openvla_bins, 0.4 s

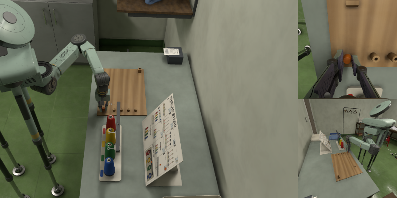R -280 55 1729, -8 66 74, 100 1 10, 18. Base. Camera 2187, 8 -66 -74

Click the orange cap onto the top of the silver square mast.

137 92 73 128 128 128 21 128 128 128
